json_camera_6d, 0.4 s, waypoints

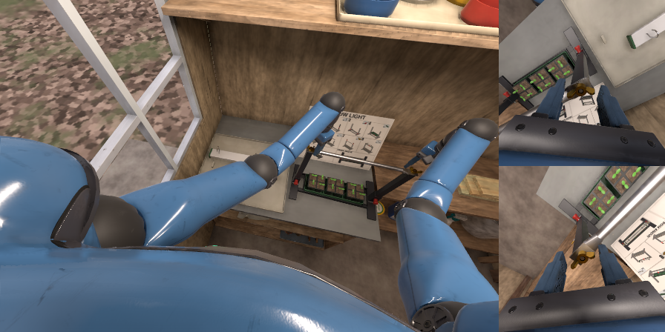R 640 16 721, 0 51 86, -58 -70 42, 52. L 258 -78 778, 0 51 86, -54 -72 43, 52. Base. Camera 952, 0 -51 -86
{"right": {"position": [0.640, 0.016, 0.721], "rotation": [-0.814, 0.500, -0.295, -0.581, -0.699, 0.417], "gripper": 0.052}, "left": {"position": [0.258, -0.078, 0.778], "rotation": [-0.842, 0.464, -0.276, -0.540, -0.722, 0.432], "gripper": 0.052}, "base": [0.000, 0.000, 0.000]}

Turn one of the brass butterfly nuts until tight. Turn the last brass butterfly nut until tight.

{"right": {"position": [0.640, 0.016, 0.722], "rotation": [-0.556, 0.716, -0.423, -0.831, -0.477, 0.286], "gripper": 0.052}, "left": {"position": [0.257, -0.078, 0.778], "rotation": [-0.604, 0.685, -0.409, -0.797, -0.518, 0.309], "gripper": 0.052}, "base": [0.000, 0.000, 0.000]}
